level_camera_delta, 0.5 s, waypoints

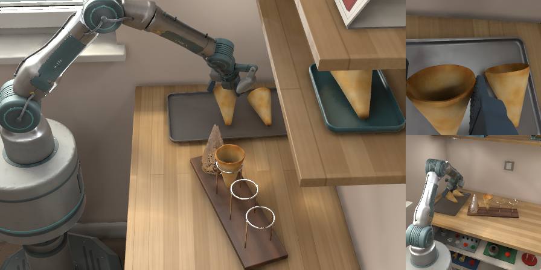R 115 1203 1590, 25 87 42, 94 -12 -32, 81. Base. Camera 1291, 0 66 75, 100 0 0

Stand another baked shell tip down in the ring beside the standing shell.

R503468515557478521499 B500500500
